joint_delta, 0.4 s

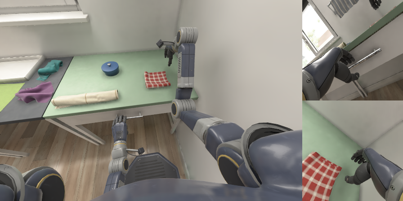R joints -3 58 7 78 -4 -90 -4, 663 -203 927, 14 0 -99, 99 0 14, 60, tips 15 9 124, 21 84 125, 4 84 125, -13 84 122, -27 87 109. L joints 18 -46 -23 109 1 19 -17, 375 109 717, 74 0 -67, -67 0 -74, 42, tips 15 -18 125, 21 -75 125, 4 -75 125, -13 -76 122, -27 -79 110. Torso joints 447. Base. Head -9 54. Camera 104 -11 1298, 57 -9 -81, -15 -99 0

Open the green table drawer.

R500500500500500500500501t500500500i500500500m500500500r500500500l500500500 L535525464480507487477495t500497499i500501500m500501500r500503500l500502499 E500500
